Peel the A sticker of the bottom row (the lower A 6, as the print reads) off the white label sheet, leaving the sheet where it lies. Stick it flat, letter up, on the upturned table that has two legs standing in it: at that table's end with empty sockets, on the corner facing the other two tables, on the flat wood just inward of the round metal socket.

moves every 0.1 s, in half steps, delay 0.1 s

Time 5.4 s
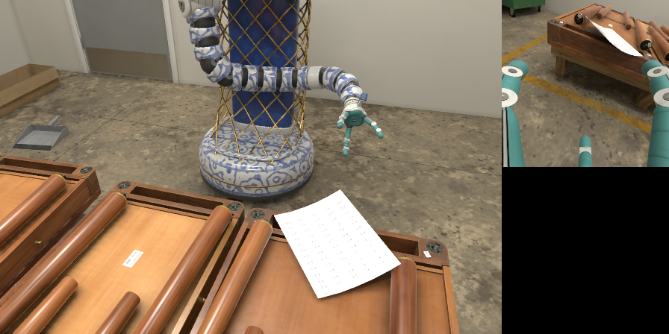C533 R587666546489530405405524519142t500418647i571541647m429541647e546656657

Re504514502
Re501510502
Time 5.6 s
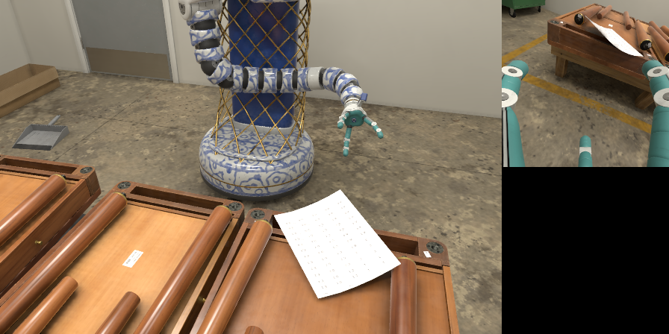C533 R587667546489530405405524519142t500418647i571541647m429541647e547657657

hold
hold
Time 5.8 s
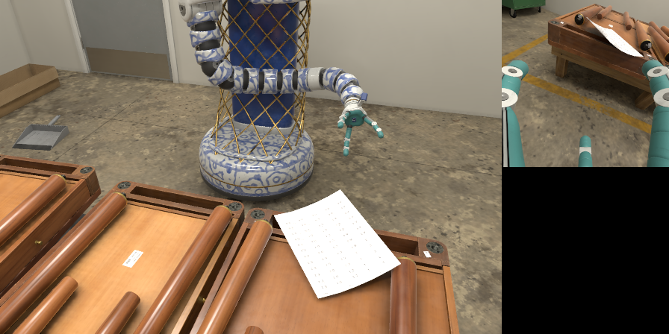C533 R588666547489530405405524519142t500418647i571541647m429541647e547658657

hold
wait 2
Re504512502
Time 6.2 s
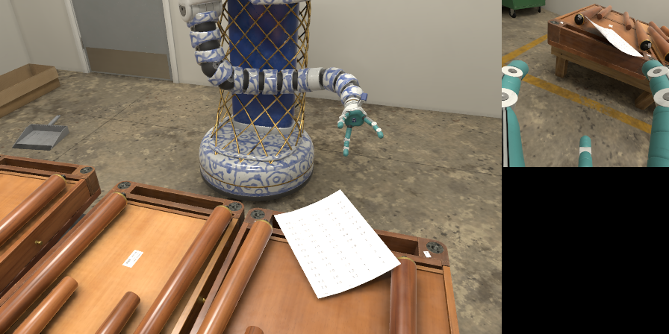C533 R587666547489530405405524519142t500418647i571541647m429541647e547658657

hold
hold
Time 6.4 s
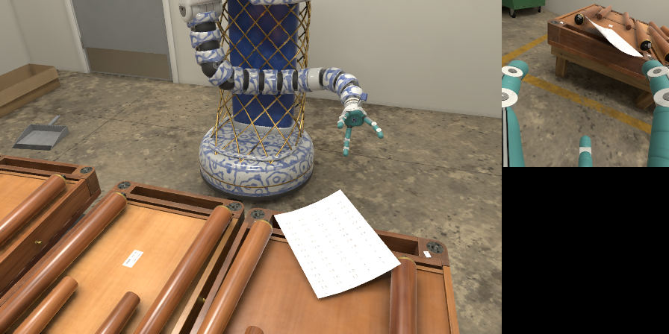C533 R588667547489530405405524519142t500418647i571541647m429541647e547659657

hold
hold
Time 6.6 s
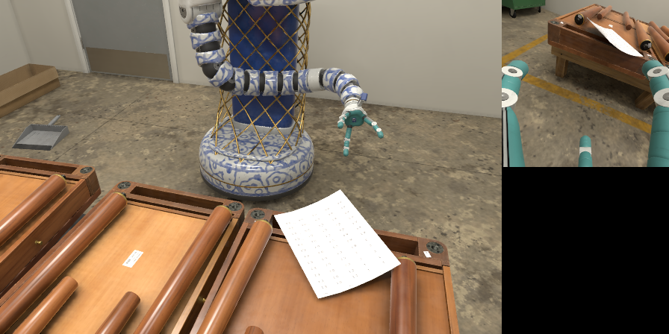C533 R587666547489530405405524519142t500418647i571541647m429541647e548659657

hold
Re510538497
R485502489499498496500t500511500i491495500m509495500
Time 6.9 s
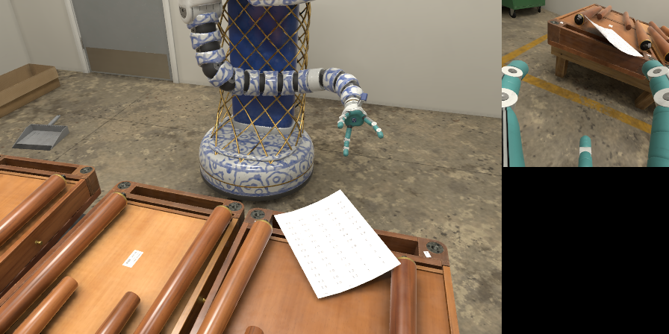C533 R587667546489530405405524519142t500418647i571541647m429541647e548660657

R456504466500492484500t500512500i490494500m510494500
R427504444498486473500t500511500i491495500m510495500
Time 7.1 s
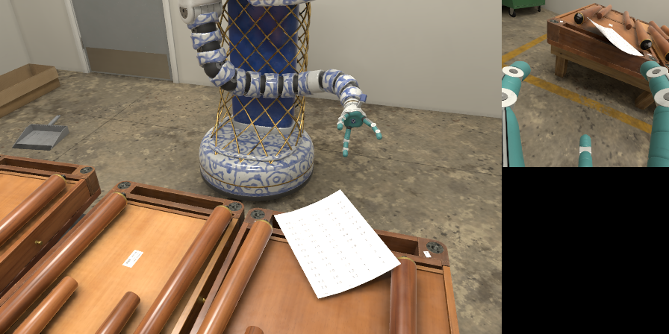C533 R586667546490530405405525518137t500424647i566538647m434538647e548662657

R406512425499484467500t500507499i491495499m509495499
R399512417497484466500t500506500i491495500m509495500
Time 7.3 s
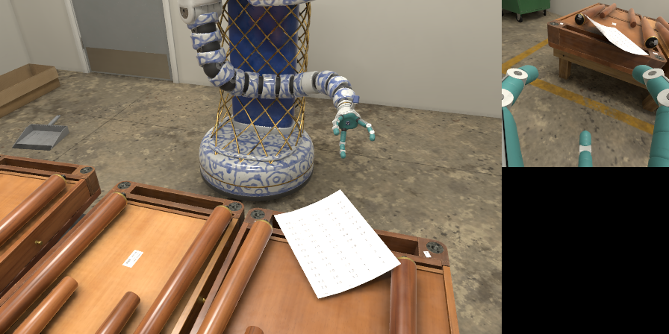C533 R580668541496531405406532514123t500431647i560535647m440535647e545664658

R401512413497484466500t500505500i491495500m509494500e441546458
R408510410496484467500t500506500i490494500m510494500e441564440
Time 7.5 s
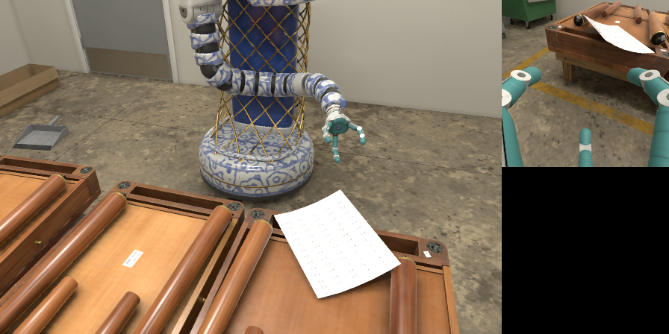C533 R573669534504531405409541510112t500435647i554531647m446532647e540663658

R413506403496484467500t500507500i490494500m510494500e440576420
R422500395495482463500t500508500i490494500m510494500e442552413
